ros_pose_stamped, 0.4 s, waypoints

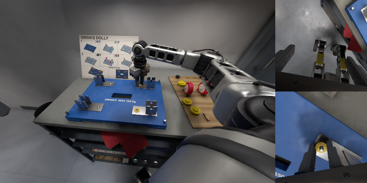R 482 -313 912, 0 0 -100, 9 -100 0, 24. L 359 179 1108, 0 0 -100, 0 -100 0, 110. Base. Head -34 42. Camera 109 -47 1259, 62 -42 -67, -56 -83 0
right_pose: {position: {x: 0.4819, y: -0.3131, z: 0.9120}, orientation: {x: 0.999, y: 0.046, z: -0.001, w: 0.000}}
right_gripper: {position: 0.0239}
left_pose: {position: {x: 0.3586, y: 0.1791, z: 1.1083}, orientation: {x: 1.000, y: 0.000, z: 0.000, w: 0.000}}
left_gripper: {position: 0.1100}
base: {forward: 0.0000, left: 0.0000, turn_left: 0.000}
head: {pan: -0.593, tilt: 0.731}

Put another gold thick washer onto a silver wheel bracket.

right_pose: {position: {x: 0.4819, y: -0.3131, z: 0.9130}, orientation: {x: 0.999, y: 0.046, z: -0.002, w: 0.000}}
right_gripper: {position: 0.0359}
